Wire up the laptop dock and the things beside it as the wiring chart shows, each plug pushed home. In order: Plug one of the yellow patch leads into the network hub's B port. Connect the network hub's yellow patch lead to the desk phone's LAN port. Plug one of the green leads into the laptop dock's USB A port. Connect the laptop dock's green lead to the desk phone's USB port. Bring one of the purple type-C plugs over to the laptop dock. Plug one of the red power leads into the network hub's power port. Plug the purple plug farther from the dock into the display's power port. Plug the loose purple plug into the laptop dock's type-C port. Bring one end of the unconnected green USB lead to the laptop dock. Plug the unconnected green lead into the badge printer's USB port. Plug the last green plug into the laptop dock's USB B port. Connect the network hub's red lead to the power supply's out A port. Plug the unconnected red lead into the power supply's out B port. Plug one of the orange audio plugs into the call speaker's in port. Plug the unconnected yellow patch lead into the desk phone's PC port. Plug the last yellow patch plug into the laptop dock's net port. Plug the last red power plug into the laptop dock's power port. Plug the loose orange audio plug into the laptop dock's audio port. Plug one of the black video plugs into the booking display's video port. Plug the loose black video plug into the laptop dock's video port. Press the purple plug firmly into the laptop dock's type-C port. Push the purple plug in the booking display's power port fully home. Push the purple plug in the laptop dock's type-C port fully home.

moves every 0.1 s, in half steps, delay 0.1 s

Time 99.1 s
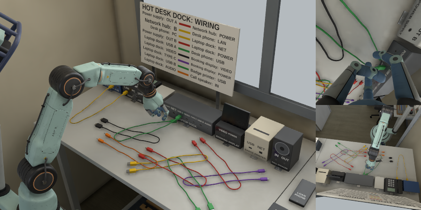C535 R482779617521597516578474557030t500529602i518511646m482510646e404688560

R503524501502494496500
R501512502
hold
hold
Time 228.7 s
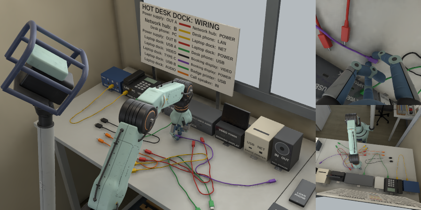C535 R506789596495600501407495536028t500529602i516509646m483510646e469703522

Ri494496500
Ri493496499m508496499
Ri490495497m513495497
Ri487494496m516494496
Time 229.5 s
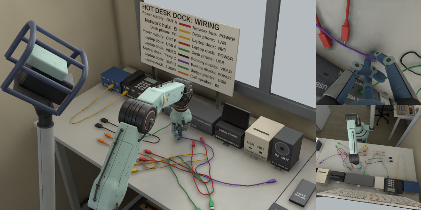C535 R506788596495600502407495536019t500528602i512503649m489504649e469703522

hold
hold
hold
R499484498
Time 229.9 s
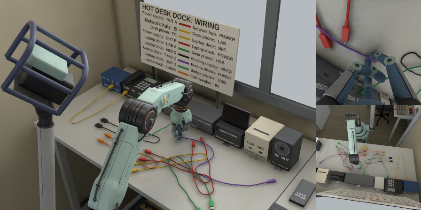C535 R506789596495600501407495536020t500529602i511505648m488505648e469703522

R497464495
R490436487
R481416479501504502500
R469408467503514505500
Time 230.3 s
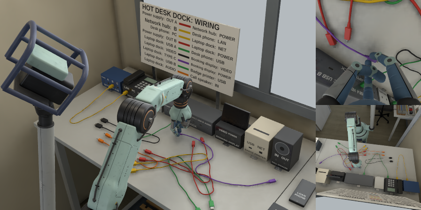C535 R505781595495600501407495536014t500528602i505506646m493507646e468700520

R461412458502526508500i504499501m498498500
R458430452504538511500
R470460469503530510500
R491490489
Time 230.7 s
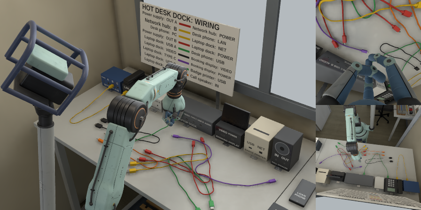C535 R497762587491599506416489553015t500529602i507505646m492505646e462689507

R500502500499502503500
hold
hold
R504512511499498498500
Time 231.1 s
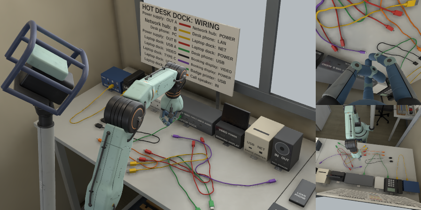C535 R496761585489599507419487557015t500529602i508505646m492505646e461688505

R509526523498492497500
R513548539497480495500
R514564548495472491500
R515572545496472489500
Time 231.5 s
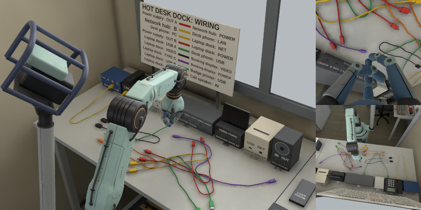C535 R497766590491599505414489551015t500528602i508505646m492505646e463692511

R511566535498476489500
R507546519499486494500
R502530508
R499514503502498499500
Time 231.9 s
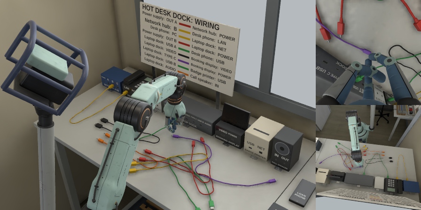C535 R500780597496600501406496535016t500529602i508505646m492505646e466699520

R500504500
hold
hold
Ri508505500m492505500
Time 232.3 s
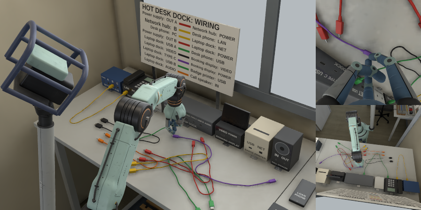C535 R500782597497600501406497534015t500528602i508505646m492505646e466700521

hold
hold
hold
hold
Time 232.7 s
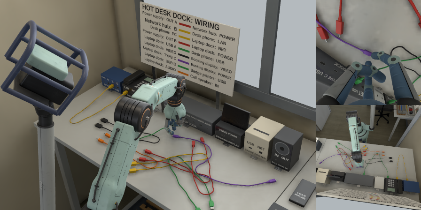C535 R500782597497600501406497534026t500528602i515509646m485509646e466700521

Ri501500500
hold
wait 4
R502502499
R504506500
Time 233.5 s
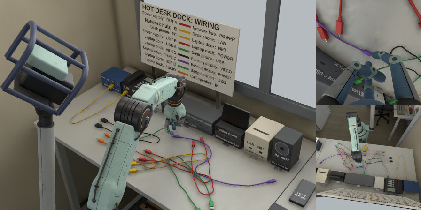C535 R500782597497600501406497534028t500529602i517509646m484510646e466700521

R506508499
R506508499
R508506498
R508508498
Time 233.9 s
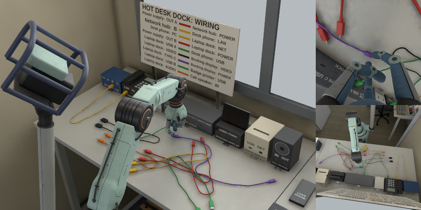C535 R502784597497600501406497534028t500528602i517509646m484510646e466700521

R506508499
R506508499
R508508498
R508508498500498500500
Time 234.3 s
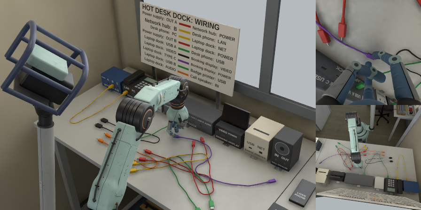C535 R503786597497600501406497534028t500529602i517509646m484510646e467701521

R504508500
R503508501
R500510500
R500512500
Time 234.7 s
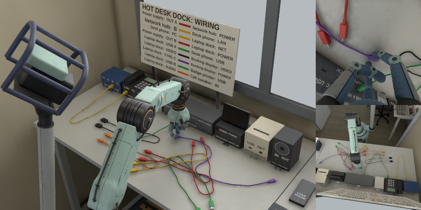C535 R504787597497600501406497534028t500528602i517509646m484510646e468701522

R500512500
R500510500
R500510500
R500500500i500500501m499500501
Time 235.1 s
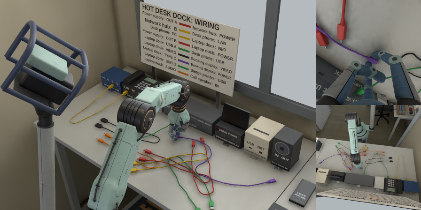C535 R504789597497600501406497534028t500528602i516509646m484509646e468702522

Ri501501502
hold
hold
Ri502502501
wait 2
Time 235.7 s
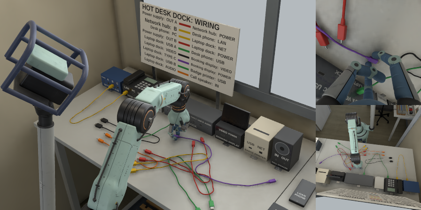C535 R504789597497600501406497534028t500529602i516509647m483510647e468702522

R500500500i503502500m501500499
hold
hold
Ri501500499
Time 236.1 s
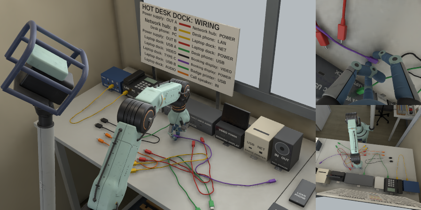C535 R504789597497600501406497534029t500528602i518511647m484509646e468702522

Ri499499499
Ri498499500
Ri490494500m507496500
hold
Ri493496500m506496500
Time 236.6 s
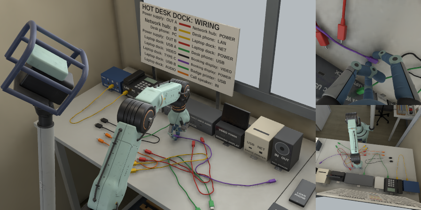C535 R504789597497600501406497534026t500528602i516509647m485509646e468702522

Ri492496499m507496499
Ri489495498m511495498
Ri485495496m515494496
Ri483495493m519495493
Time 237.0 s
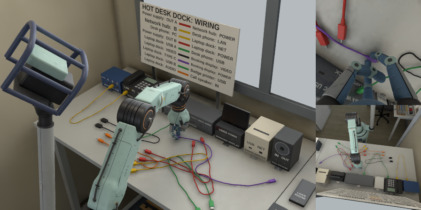C535 R504788597497600501406497534021t500528602i512505649m487505649e468702522

Ri481496490m521495490
Ri482499490m522497488
hold
hold
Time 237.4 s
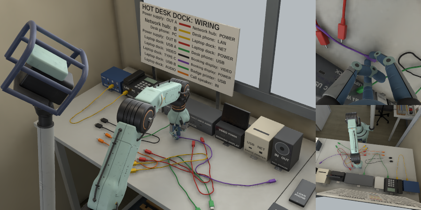C535 R504788597497600501406496534019t500528602i512504649m489504649e468702522

hold
hold
R500498500
R500492500
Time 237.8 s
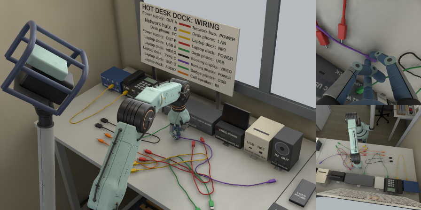C535 R504789597497600501406497534019t500528602i512505648m489504648e468702522

R499482498
R496472498
R494462494
R492454491
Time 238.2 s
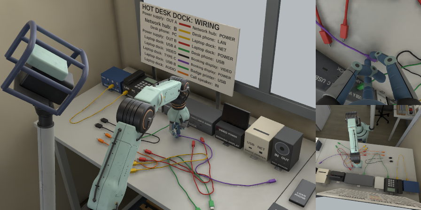C535 R504785596497600501406497534019t500529602i513505648m490504648e467701521

R489446485
R485442483498502501500
R478436474500508504500
R469434463502516508500
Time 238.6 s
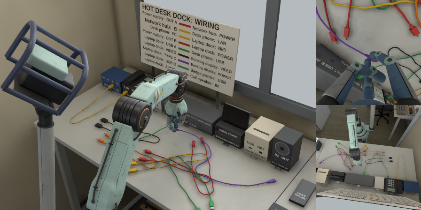C535 R501773593497600501406497534019t500528602i513505648m490504648e465696517

R463440452504530511500
R456450449505544513500
R449460444506554510500
R446468443505558509500
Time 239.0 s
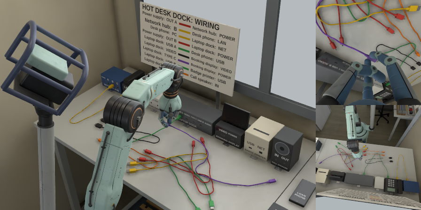C535 R493760584490599506416489554019t500528602i513505648m490504648e459686504

R445476446504562507500
R445482449503564505500
R443486450502566503500
R440488449501568502500
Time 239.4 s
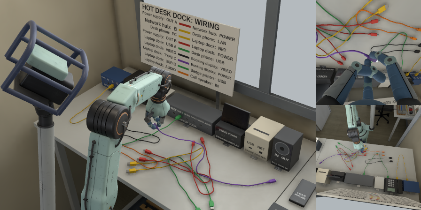C535 R481755572491598515450483585019t500529602i513505648m490504648e450677486

R440490452501568502500
R441494454501566502500
R438498453498566501500
R436502454497566502500
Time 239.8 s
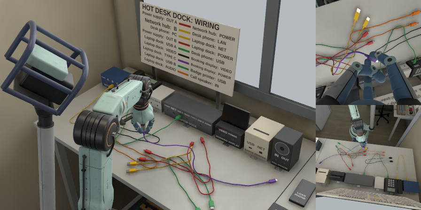C535 R468753562500598519499481598019t500528602i513505648m490504648e445674468

R441510458495562503500
R450522466493558504500
R493534500490552506500
R539544535487546510500
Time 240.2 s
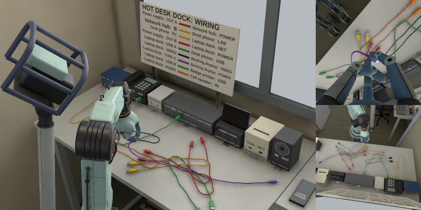C535 R455755552507599514544485589019t500529602i513505648m490504648e447675459

R563544553487530510500
R569540555491514508500
R571536554494504506500
R570532556496500505500
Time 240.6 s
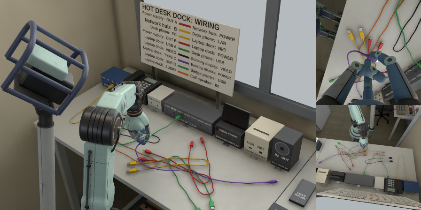C535 R466765562503600503564496576019t500528602i513505648m490504648e448676479

R571530558
R574530559
R572528560501500497500
R569524559
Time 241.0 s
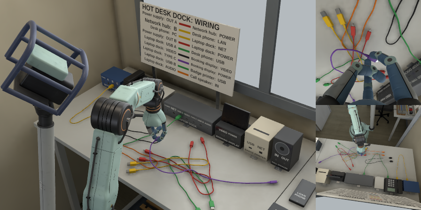C535 R482771574500600500565500576019t500528602i513505648m490504648e454681496

R570522561
R571520563
R568520562
R566518561
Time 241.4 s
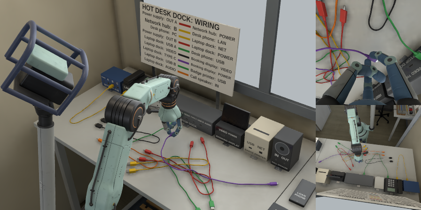C535 R498776587500600500565500576019t500529602i513505648m490504648e462691511

R558516556
R550514550
R537510539
R528506532
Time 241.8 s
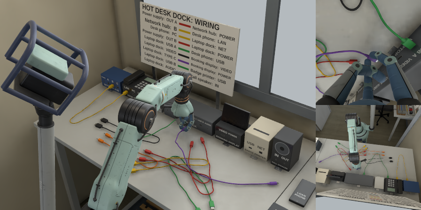C535 R511780599500600500565500576019t500528602i513505648m490504648e469704524

R519502521
R513502514
hold
hold
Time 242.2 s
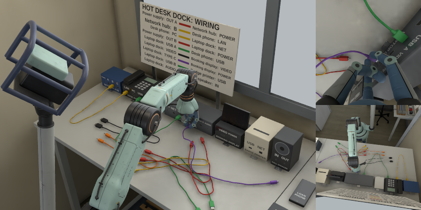C535 R515781604501600501565499576019t500529602i513505648m490504648e472711529

hold
hold
hold
R505498504505500504500
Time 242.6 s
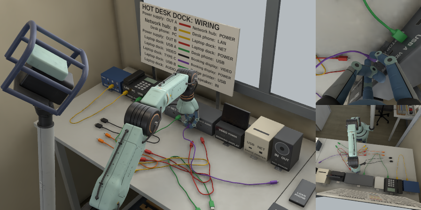C535 R515781604501600501565499576019t500528602i513505648m490504648e472711529

R508496507507502508500
R508498507
R506500506503500501500
R504500502
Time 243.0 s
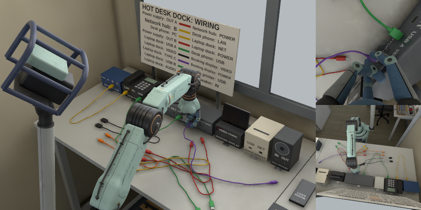C535 R517781606498600504565499576019t500528602i513505648m490504648e474712529

R504500502
hold
R502500503
hold
